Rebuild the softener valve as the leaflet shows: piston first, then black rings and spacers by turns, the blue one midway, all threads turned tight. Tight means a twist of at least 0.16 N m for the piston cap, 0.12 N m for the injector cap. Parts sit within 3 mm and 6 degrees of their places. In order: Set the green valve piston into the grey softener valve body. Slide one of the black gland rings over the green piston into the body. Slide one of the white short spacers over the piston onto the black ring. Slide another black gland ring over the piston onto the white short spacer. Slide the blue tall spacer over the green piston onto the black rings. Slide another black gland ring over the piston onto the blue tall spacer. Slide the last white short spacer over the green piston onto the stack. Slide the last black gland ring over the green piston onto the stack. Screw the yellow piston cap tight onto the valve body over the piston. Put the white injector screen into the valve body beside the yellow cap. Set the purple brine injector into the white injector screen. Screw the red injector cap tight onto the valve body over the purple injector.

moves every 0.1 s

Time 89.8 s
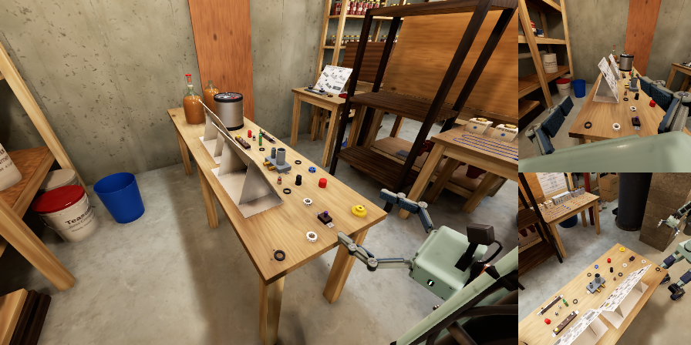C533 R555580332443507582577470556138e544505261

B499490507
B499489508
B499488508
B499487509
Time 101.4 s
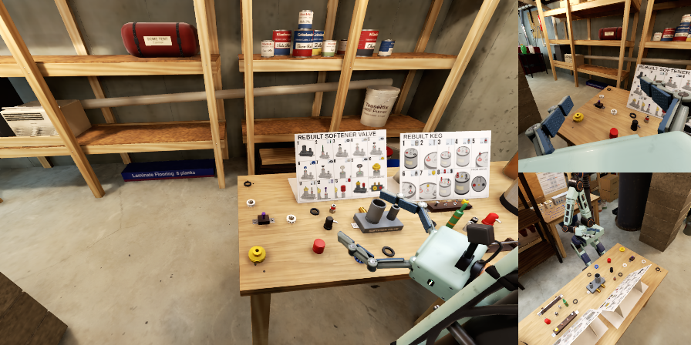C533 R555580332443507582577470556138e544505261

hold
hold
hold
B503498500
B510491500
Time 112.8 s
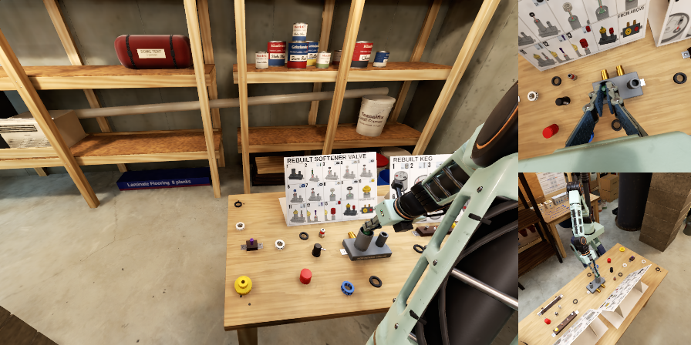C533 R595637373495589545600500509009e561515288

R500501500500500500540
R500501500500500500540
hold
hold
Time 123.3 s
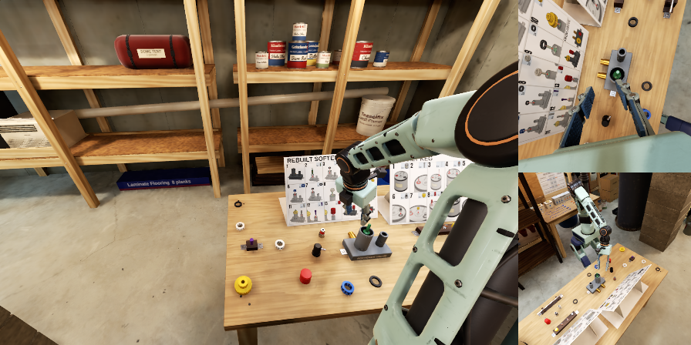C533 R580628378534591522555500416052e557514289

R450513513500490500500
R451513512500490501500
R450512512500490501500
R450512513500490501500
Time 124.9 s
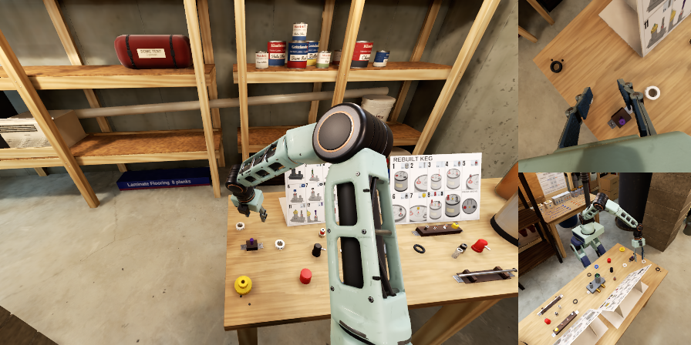C533 R492652400515591538593500464059e535534325

R454516511502490500500
R465512509502492500500e484517514
R476508506501494500500
R488504504
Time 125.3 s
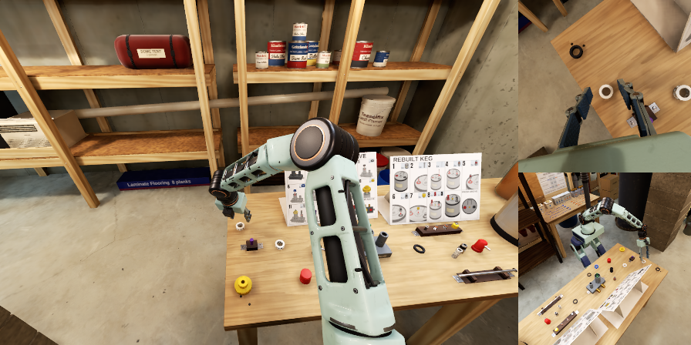C533 R478657403511591541597499474059e527541331

R496501501
hold
hold
R501507499501500500495
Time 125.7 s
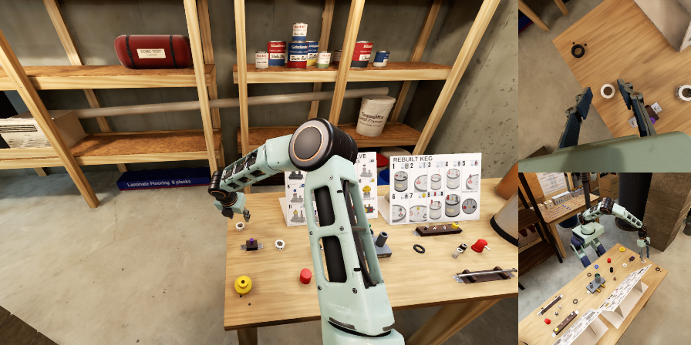C533 R478657404511590541597500474059e527542331

R501515498500500500491
R501519497
R500518498
R500514499
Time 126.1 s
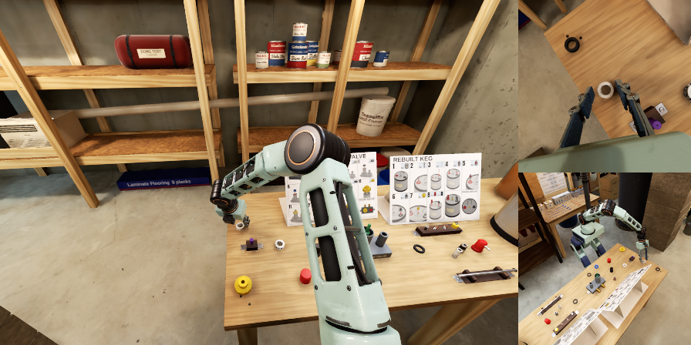C533 R478665402511591541597500474050e525545333

R500508500
R500504500
hold
hold
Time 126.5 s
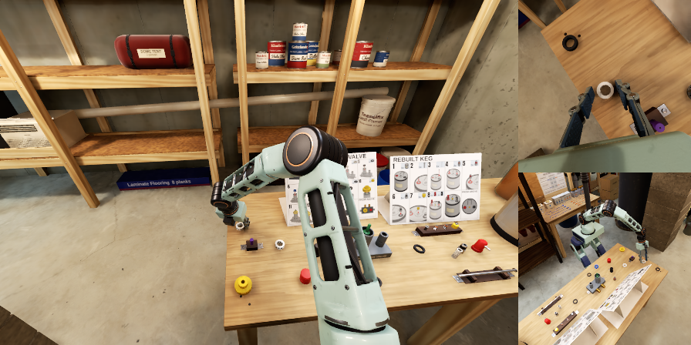C533 R478666403511590541597500474050e525546334

R500500500500500500460
R500500500500500500460
R500500500500500500460
R500500500500500500460
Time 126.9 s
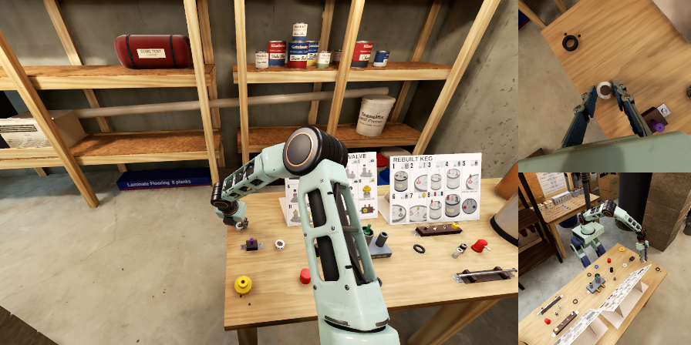C533 R478666403511590541597500474036e525546334

hold
hold
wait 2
R506491499500501500500
R513482497500503501500
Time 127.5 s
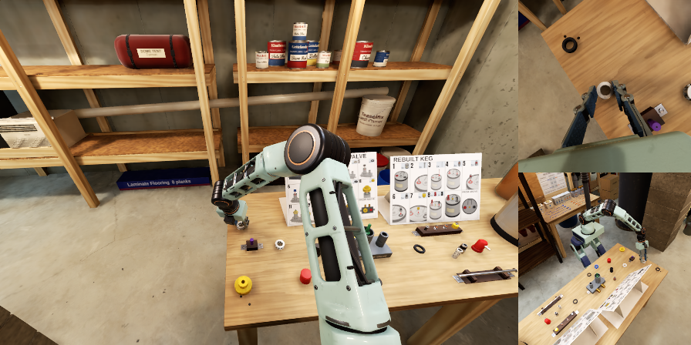C533 R480664402512590541596500473036e525545333

R528477492499506501500
R542479489499509500500e525478483
R549479488499511500500
R551479488498512500500
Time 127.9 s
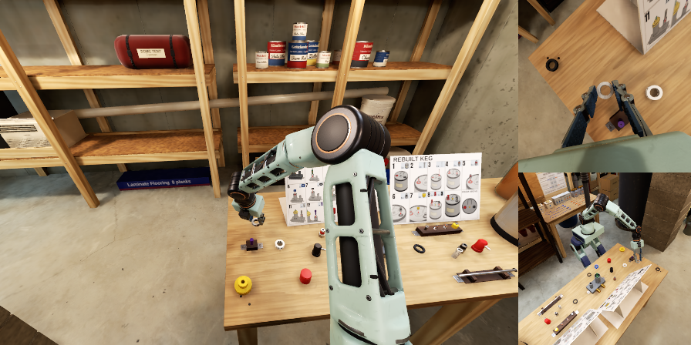C533 R498654398516591539592501460036e535535326

R550479488498511500500
R551480488498512500500
R551481488499512500500
R551482488499511499500
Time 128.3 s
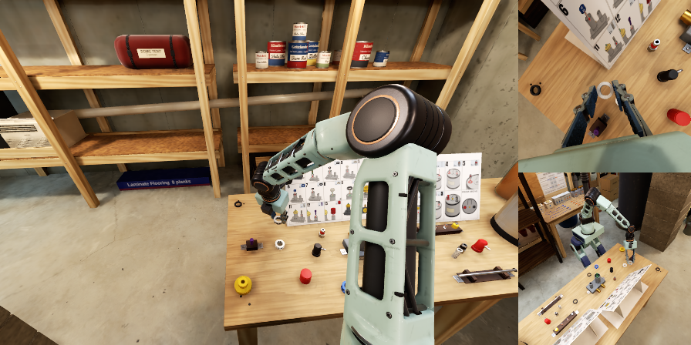C533 R521645392521592534583501445036e544525315

R552483488500511499500e517486477
R552484489500511499500
R552483489500512499500
R552483489500512499500
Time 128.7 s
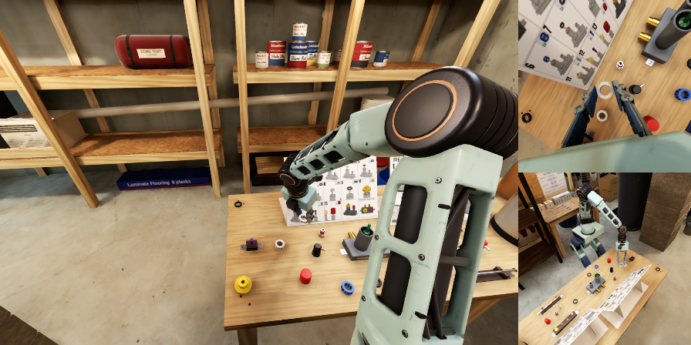C533 R544637387527591530573501431036e550519304

R551484489500511499500
R551484488499511499500
R553483488499511499500
R552483489500511499500
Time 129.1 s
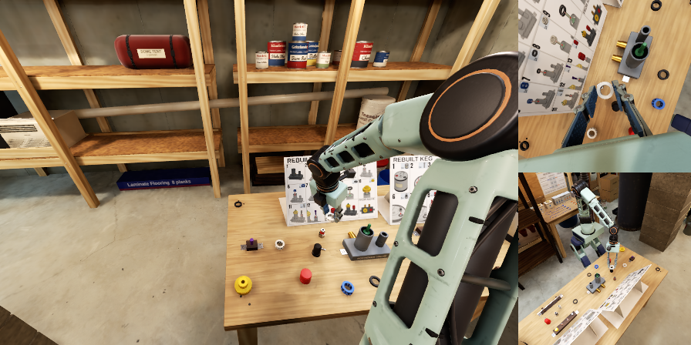C533 R567630382533591525560500420036e553515295

R552484488500511499500
R551486487500511499500
R550492485501511499500e510499489
R547499484501511499500
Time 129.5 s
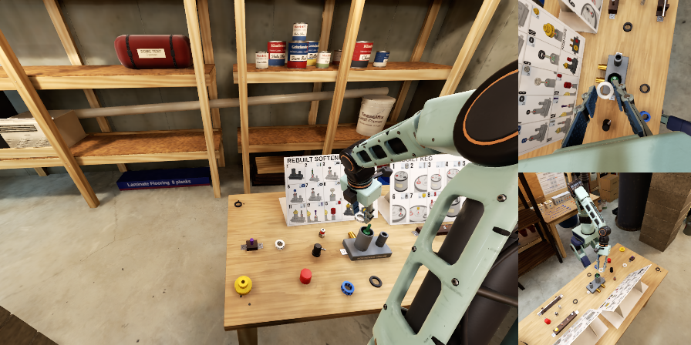C533 R589625376537591520546500411036e557514289

R531515489501507499500
R512527496
R502526499
R500516500
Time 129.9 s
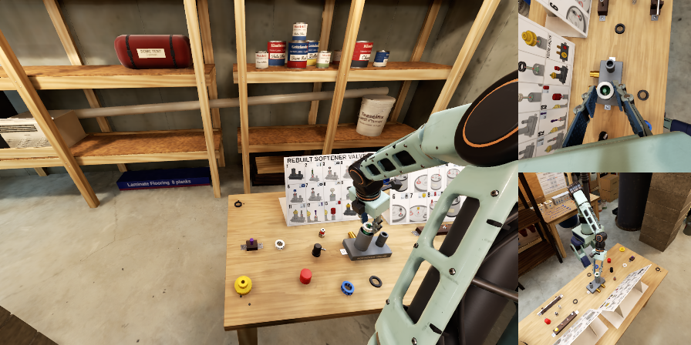C533 R595635374538590518543500410036e561516292

R500507499
hold
R499500500
hold
hold
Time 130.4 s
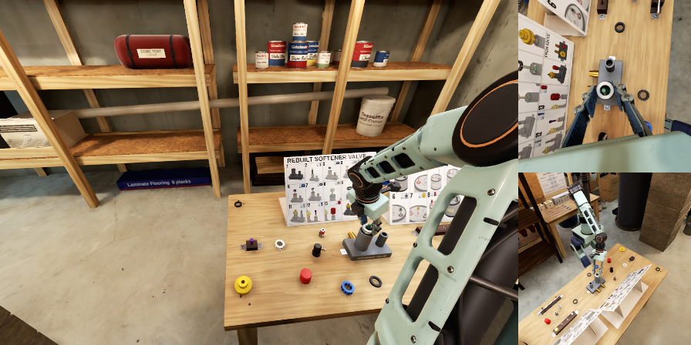C533 R595636373538590519543500410036e561517292

R500502501
R500503501
R500504501
R500504500500500500514
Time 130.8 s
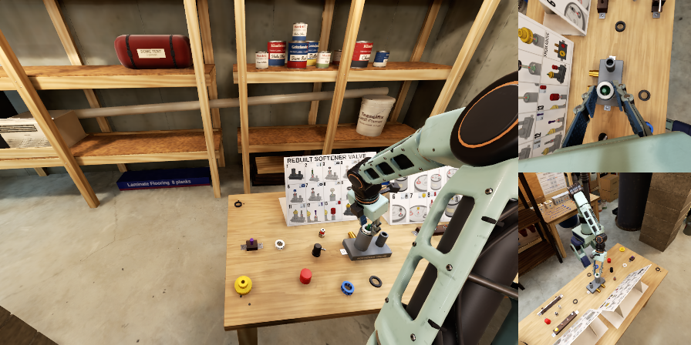C533 R595637374538590519543500410036e562517293

hold
hold
R500500500
hold
hold
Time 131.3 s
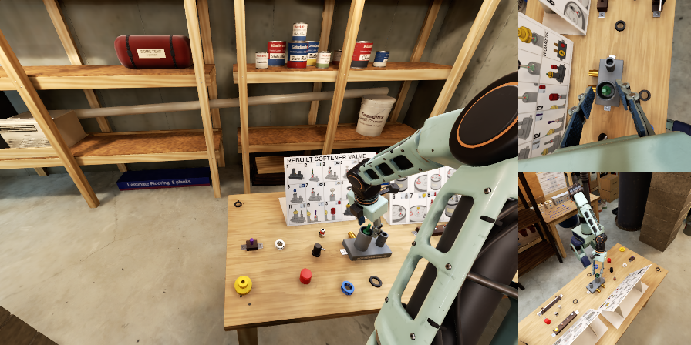C533 R595638374538590519543500410050e562518294

R500488500
R499476500
R492468504500497500500
R483470509499493500500
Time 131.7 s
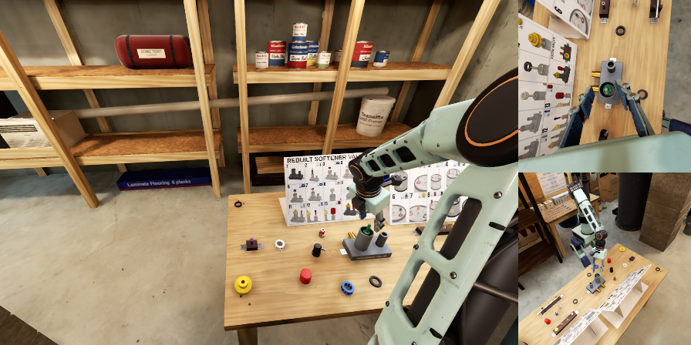C533 R593629374538590519544501410050e559515289

R469483517499491500500
R457499524500490501503
R451507527500489501500e499507517
R451507526500489500500e499508519
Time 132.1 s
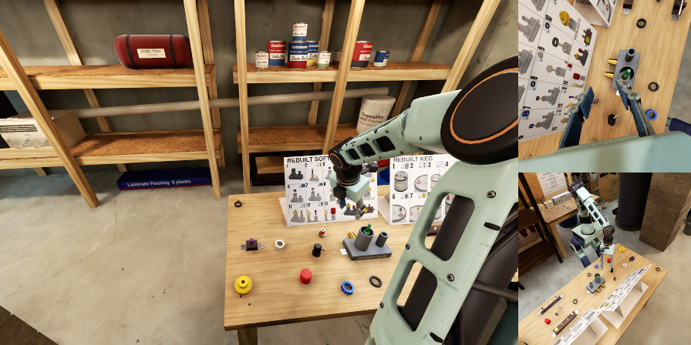C533 R576626384534591524557500418053e556515292

R452505526500489500500
R451506527500488501500
R451506526500488501500
R451506525500488501500
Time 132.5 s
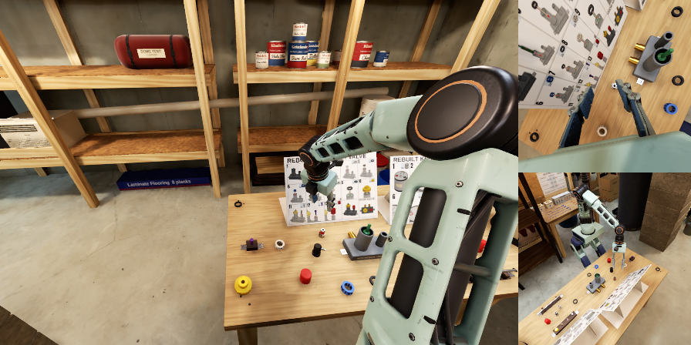C533 R555628395529591529571500429053e554519302

R451505526501489501500
R452505527501489501503
R451505527501488500500
R452506526500488500500
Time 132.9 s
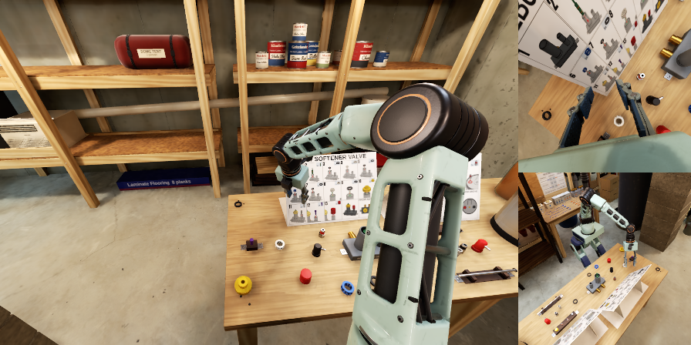C533 R533631407523591534582500442053e550525313

R451506526500488501500e491520526
R453507526501489501504e490521525
R453511525502489501500
R453515524502489500500
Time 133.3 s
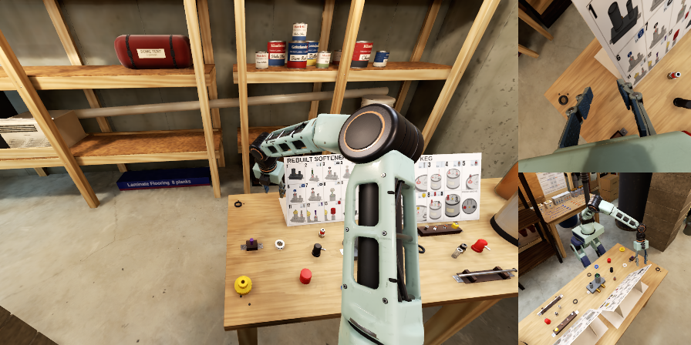C533 R512634418517591537590501457057e544535325

R455521524502489500500
R457525524502488500500
R458526523503488500500
R458527523503489499503
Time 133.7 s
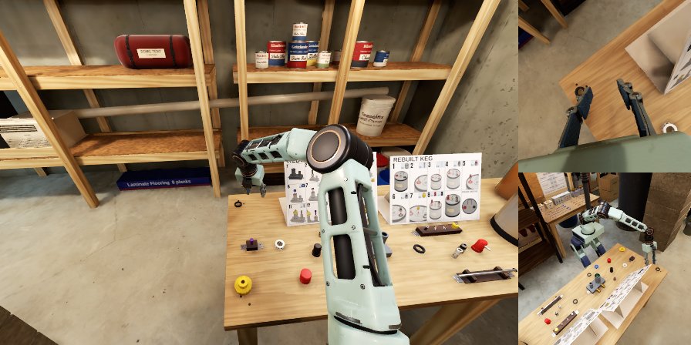C533 R492645428511591541596501474057e535547335

R458528523503489499500
R460526522503489500500
R469520517503491500500
R479514512502494500500
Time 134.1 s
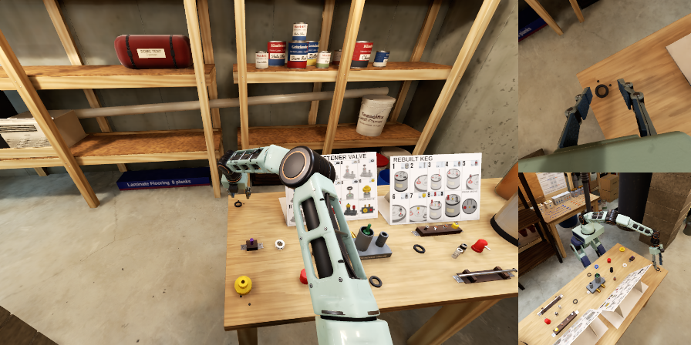C533 R476656437505589545599500489060e524561342

R489507507
hold
R500499500
hold
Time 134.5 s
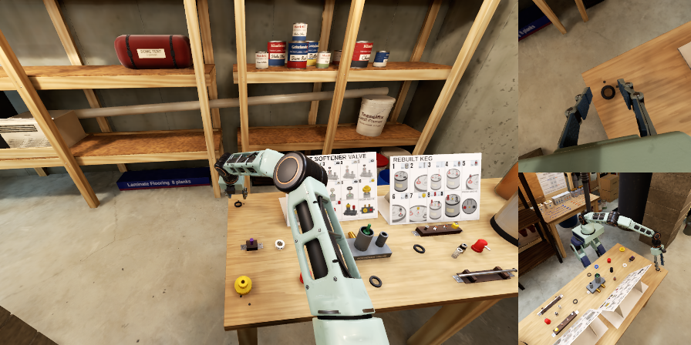C533 R473658439504589546600500491060e521564343

R500502500500499500493
R501508498e504504502
R502516496500500500490
R502519497
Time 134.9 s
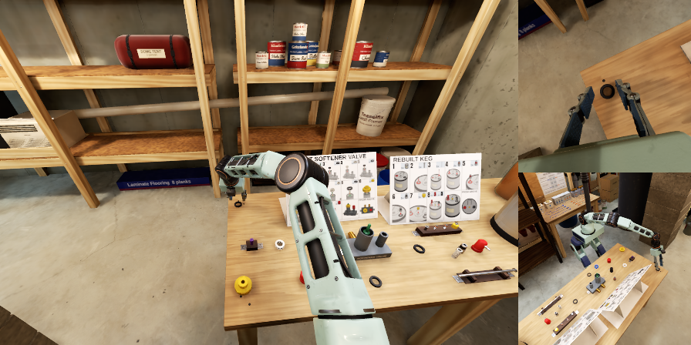C533 R473661438504589546600500492050e522566343

R501518498
R499514499
R500510500
hold
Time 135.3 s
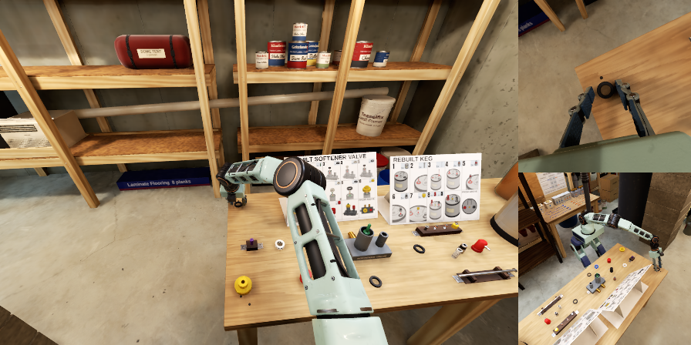C533 R473668438504589546600500492050e522568344

hold
R500501500
hold
R500501500500500500494
R500499500
R500498500
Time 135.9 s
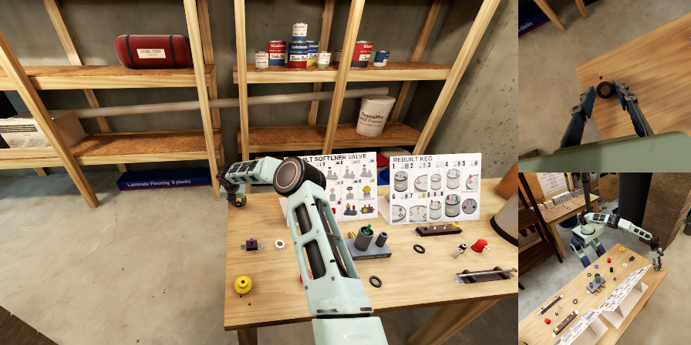C533 R473667438504589546600500492044e522568344

hold
hold
R500499500500500500460
R500499500500500500460
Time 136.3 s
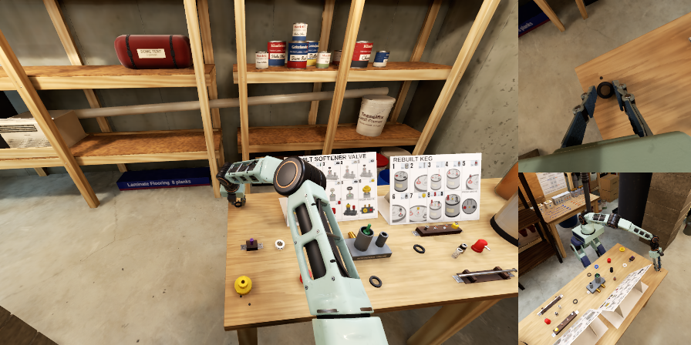C533 R473667438504589546600500492037e522568344

R500499500500500500462
hold
hold
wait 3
R504491498500501500500
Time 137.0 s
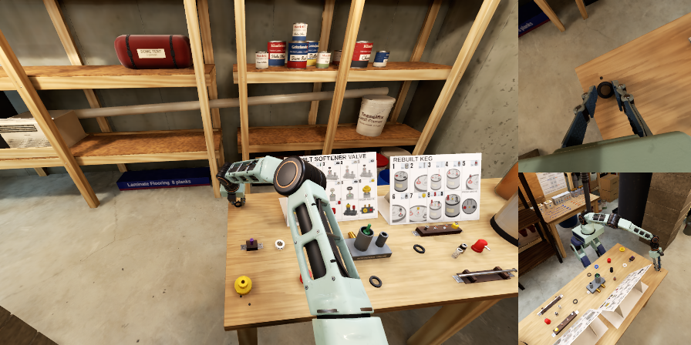C533 R473667438504589546600500492036e522568344

R510481495500503500500
R523474488499506501500
R534472482498509501500
R540471479498511500500e525467485
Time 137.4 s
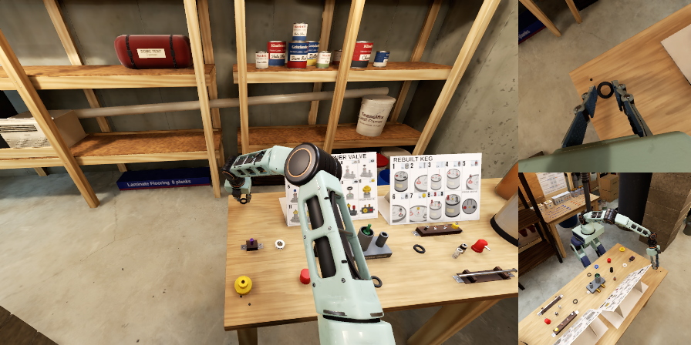C533 R483656433507589545599501483036e528556340

R540472478497512500500
R540472479497512500500
R540472479498511500500
R542474478498511500500
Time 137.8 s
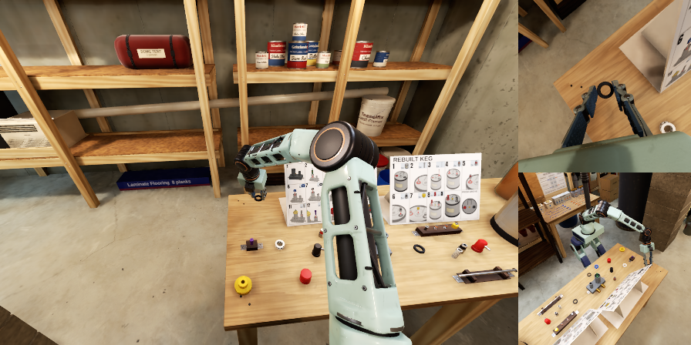C533 R500644424514590542594501466036e538542331

R543477477497512500500
R545482476498512500500
R547487475499512500500
R547490475499512499500e517481476
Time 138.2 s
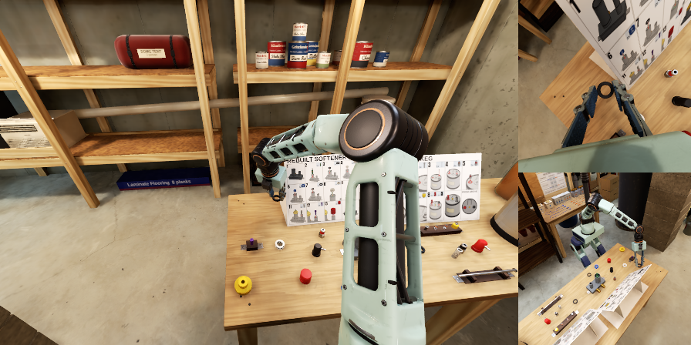C533 R520636413520591537587501450036e545531320

R547492475499511499500
R547493475500511499500
R548493475500512499500
R547493475499512499500
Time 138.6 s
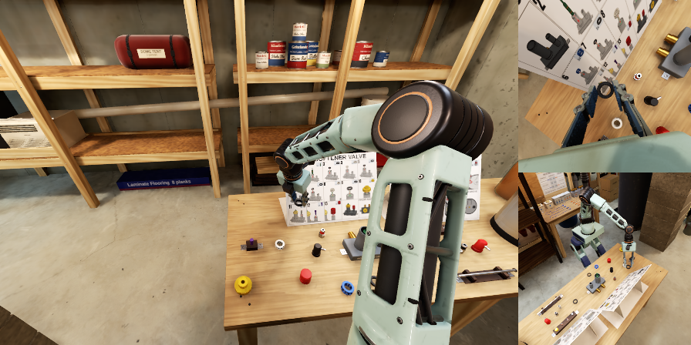C533 R541632402527590534577501436036e551523309

R547493475499511499500
R548492475500511499500
R548492475500512499500
R547493475500512499500
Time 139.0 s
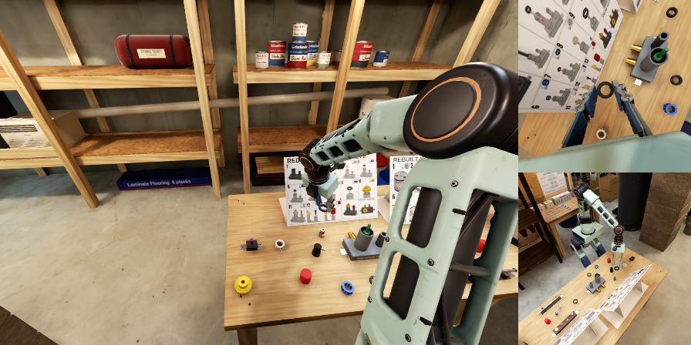C533 R562629391533590529565500424036e553517299

R547493475500511499500e507493480
R547494474500511499500
R547495475500511499500
R545498476500511499500
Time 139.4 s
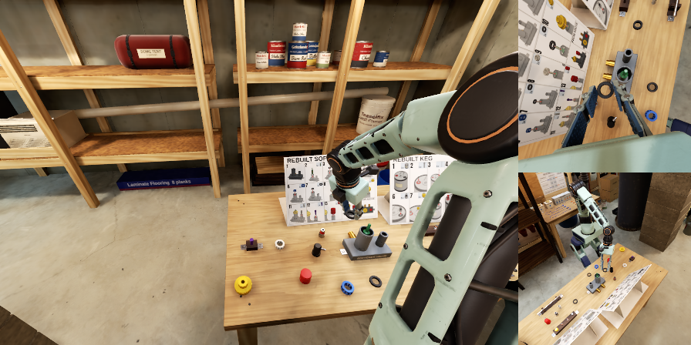C533 R582626380538589523551500414036e556514291

R541503478501511499500
R526516486
R510526495500502499500
R502524500
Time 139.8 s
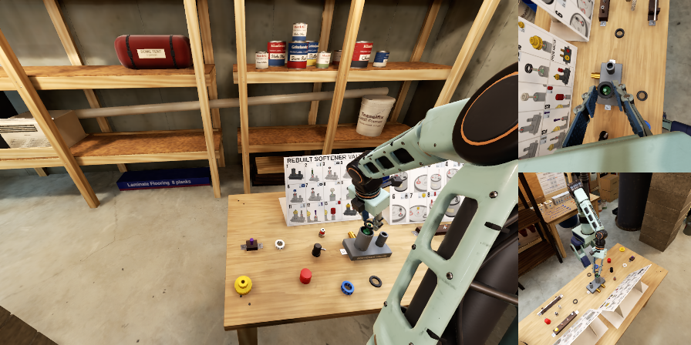C533 R595632373541589520542501409036e558515291

R499516500
R499507499
hold
R500500500
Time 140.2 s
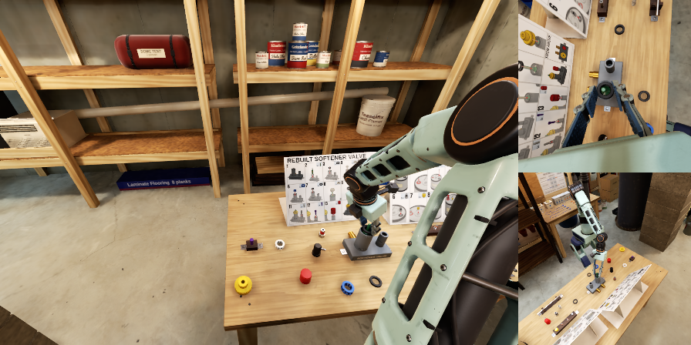C533 R594637373542589520542500409036e559516293

hold
hold
R500503500
R500505501500500500514
R500504501
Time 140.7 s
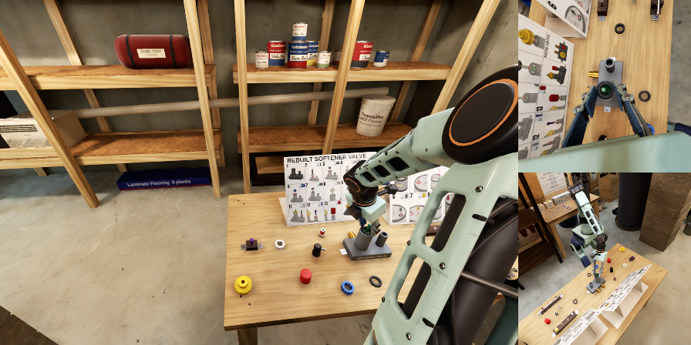C533 R594638373542589520542500409042e560517294

hold
hold
hold
hold
R500489500
